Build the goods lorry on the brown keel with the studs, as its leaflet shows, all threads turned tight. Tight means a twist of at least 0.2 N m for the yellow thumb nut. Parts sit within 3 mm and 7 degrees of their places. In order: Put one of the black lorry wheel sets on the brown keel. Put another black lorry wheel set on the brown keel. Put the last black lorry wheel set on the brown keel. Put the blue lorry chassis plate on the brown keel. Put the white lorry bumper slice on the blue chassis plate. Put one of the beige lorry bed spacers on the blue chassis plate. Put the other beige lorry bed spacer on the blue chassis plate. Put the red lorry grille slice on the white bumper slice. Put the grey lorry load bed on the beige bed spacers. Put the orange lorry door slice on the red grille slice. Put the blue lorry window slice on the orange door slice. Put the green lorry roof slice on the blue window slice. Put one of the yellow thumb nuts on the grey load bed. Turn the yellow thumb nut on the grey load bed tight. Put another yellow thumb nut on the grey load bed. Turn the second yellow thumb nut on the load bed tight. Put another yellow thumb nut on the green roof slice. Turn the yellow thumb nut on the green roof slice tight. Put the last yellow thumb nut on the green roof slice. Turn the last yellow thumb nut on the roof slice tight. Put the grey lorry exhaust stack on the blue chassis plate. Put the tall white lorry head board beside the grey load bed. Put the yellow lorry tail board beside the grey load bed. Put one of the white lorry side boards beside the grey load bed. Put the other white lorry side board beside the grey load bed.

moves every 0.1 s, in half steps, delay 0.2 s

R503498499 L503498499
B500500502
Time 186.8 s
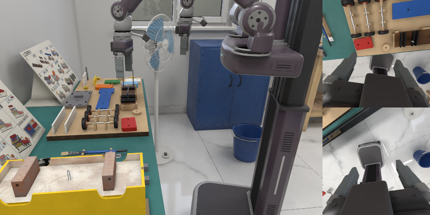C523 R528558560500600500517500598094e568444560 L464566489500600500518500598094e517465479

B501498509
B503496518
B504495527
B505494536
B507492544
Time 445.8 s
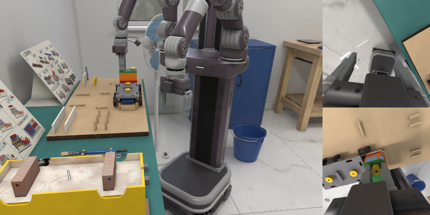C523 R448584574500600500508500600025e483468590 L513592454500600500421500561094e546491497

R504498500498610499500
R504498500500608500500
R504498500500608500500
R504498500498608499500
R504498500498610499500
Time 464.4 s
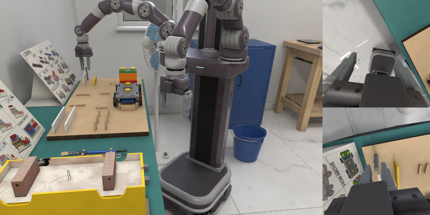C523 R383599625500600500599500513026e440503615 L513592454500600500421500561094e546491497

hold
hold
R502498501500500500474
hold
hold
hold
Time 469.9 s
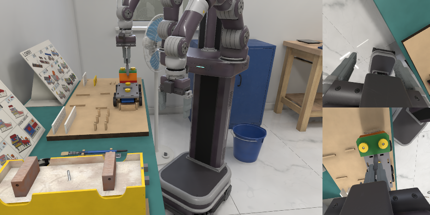C523 R456573563500600500599500512009e493463591 L513592454500600500421500561094e546491497

R502544501e472520476
R502536501e476518480
R501526503e483514485
R501518503e488510488
R502514501e489506490
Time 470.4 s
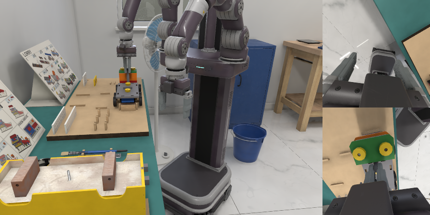C523 R456585563500600500599500512009e486468585 L513592454500600500421500561094e546491497

R502506501
hold
R502502501500500500500
hold
hold
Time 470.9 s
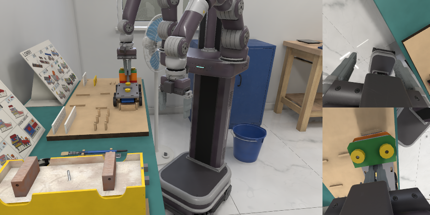C523 R456587563500600500599500512009e484469583 L513592454500600500421500561094e546491497

R502502501500500500512
hold
hold
R501496503
R501496503
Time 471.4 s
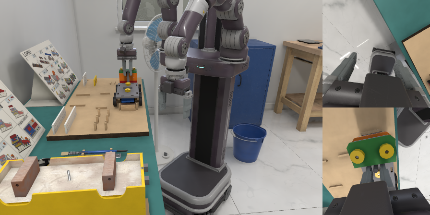C523 R456588563500600501599500512021e483470583 L513592454500600500421500561094e546491497

hold
hold
R502484501
R502466501
R498442504
R490430511
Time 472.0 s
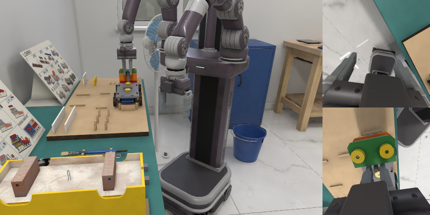C523 R456587563500600500599500512021e484469584 L513592454500600500421500561094e546491497

R466442526
R440466543
R424494553
R417516559
R417526560
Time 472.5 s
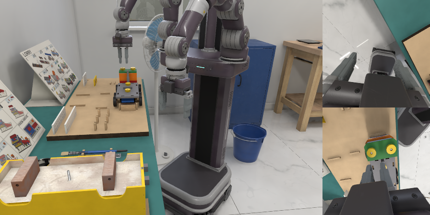C523 R449573568500600500599500512021e489464591 L513592454500600500421500561094e546491497

R417528560
R418528561
R418528561
R417528559501498503500
R417528559
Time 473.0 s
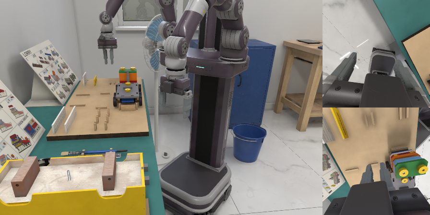C523 R427579583501600500599499512021e472470594 L513592454500600500421500561094e546491497

R419528559
R419528559
R419530559
R419530559
R424532555
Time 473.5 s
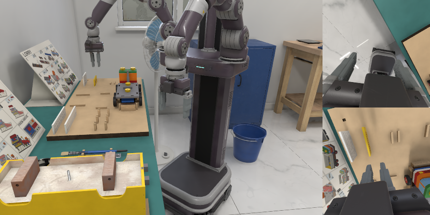C523 R405587599501600499599499513021e455482601 L513592454500600500421500561094e546491497

R432532550
R452530537
R474524523
R491512509
R499502502
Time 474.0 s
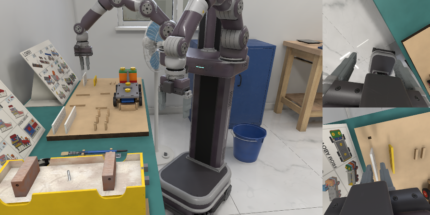C523 R386595612501600500599499513021e442497608 L512592454500600500421500561094e546491497

R502500501
hold
hold
hold
hold
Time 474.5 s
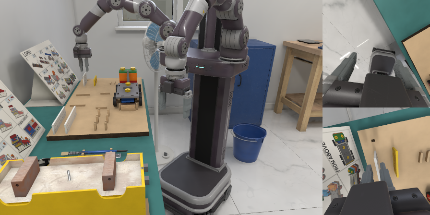C523 R385597613500600500599500513021e441499608 L513592454500600500421500561094e546491497

hold
hold
R504496500
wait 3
R503506499
R503516499
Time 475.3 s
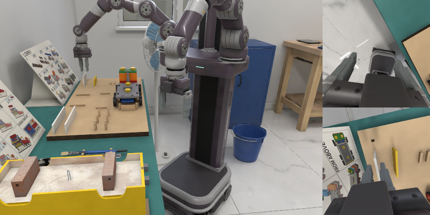C523 R385597613500600500599500513021e441499608 L513592454500600500421500561094e546491497

R502526501
R502530501
R502524501
R502516501
hold
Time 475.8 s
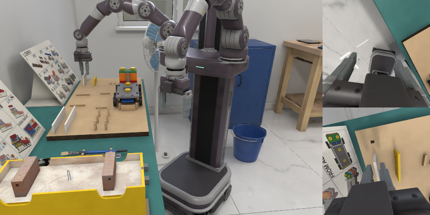C523 R385603613500600500599500513021e440503608 L513592454500600500421500561094e546491497

hold
hold
R503498499500500500480
hold
hold
hold
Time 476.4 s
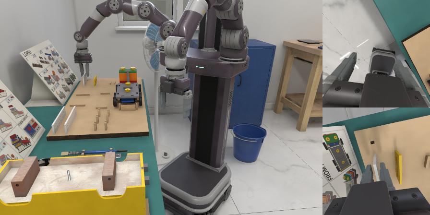C523 R385605613500600500599500513019e439504608 L513592454500600500421500561094e546491497

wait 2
R503482499
R506466492500496500500
R513460467500484500500
R522462439500472500500
R528468425500464500500
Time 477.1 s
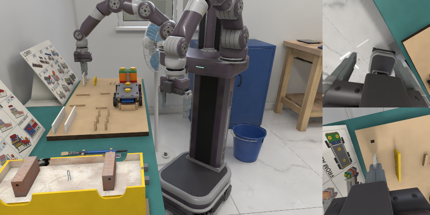C523 R385602613500600500599500514005e440502608 L513592454500600500421500561094e546491497

R530476421500462500500
R530480421500462500500
R529480423498464499500
R529480423498464499500
R531480424498462499500
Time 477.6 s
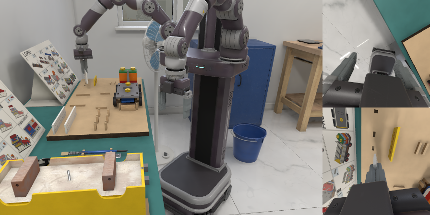C523 R391594593499600501590500544005e445493597 L513592454500600500421500561094e546491497

R538480429498462499500
R543480436500462500500
R550480446501464498500
R554480455499464497500
R560480462498462499500
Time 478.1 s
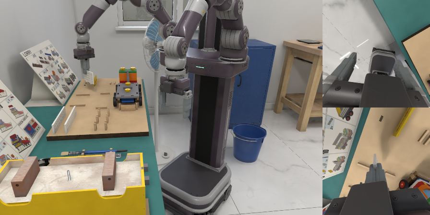C523 R400590574499600500569500572005e452488587 L513592454500600500421500561094e546491497

R565480469500462500500
R575480477501464498500
R579482486499464497500
R582480490499462497500
R585480493501462498500
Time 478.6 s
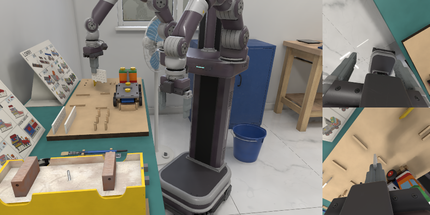C523 R416585564499600501541500591005e463479583 L513592454500600500421500561094e546491497

R585482493501464498500
R585484493501464498500
R585490493501464498500
R580500493499464497500
R557514496499474497500
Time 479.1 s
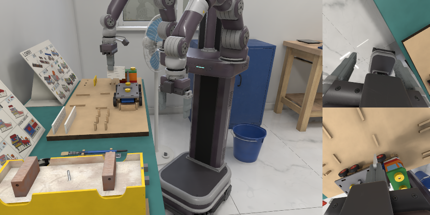C523 R440580561499600501504499600005e480469584 L513592454500600500421500561094e546491497

R531522499498486499500
R513516501
hold
hold
hold
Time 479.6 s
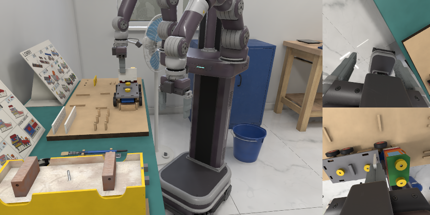C523 R450584559500600500488500599005e483469583 L513592454500600500421500561094e546491497

R502498501
hold
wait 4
R501500503
hold
hold
